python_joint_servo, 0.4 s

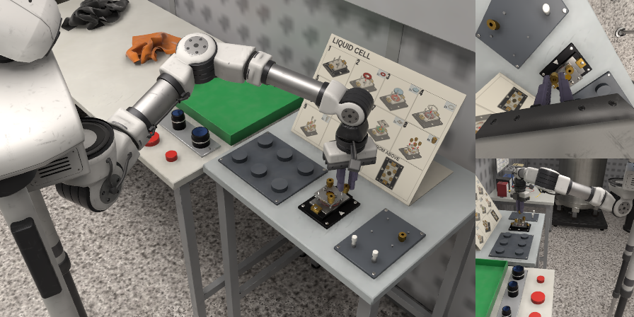R joints -34 108 102 89 71 80 -126, 794 -94 99, 0 1 -100, -96 26 0, 16. Torso joints 592. Base. Camera 188 -878 1006, 30 70 -64, 91 -42 -4
arm.servo_j([-0.588, 1.890, 1.775, 1.549, 1.247, 1.389, -2.201])
arm.gripper.move(0.016)
torso.move(0.592)
base.move(0.000, 0.000, 0.000)

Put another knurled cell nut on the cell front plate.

arm.servo_j([-0.737, 1.962, 1.798, 1.720, 1.204, 1.315, -2.680])
arm.gripper.move(0.000)
